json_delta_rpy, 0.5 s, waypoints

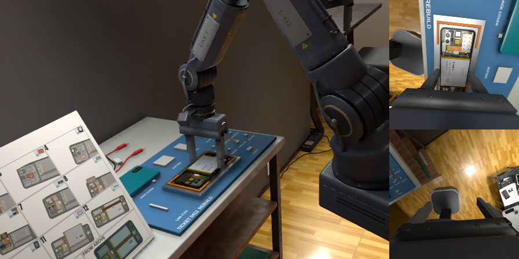R 439 -182 265, 0 0 -100, 0 -100 0, 110. L 405 324 46, 0 0 -100, 92 40 0, 70. Base. Camera -434 877 557, 78 -49 -39, -57 -82 -10

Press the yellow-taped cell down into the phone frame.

{"right": {"position": {"x": -0.2, "y": 0.0, "z": 0.1}, "rotation": {"roll": 0.1, "pitch": -0.1, "yaw": 0.0}}, "left": {"position": {"x": 0.3, "y": 0.1, "z": 2.4}, "rotation": {"roll": 0.0, "pitch": -0.1, "yaw": 0.0}}}
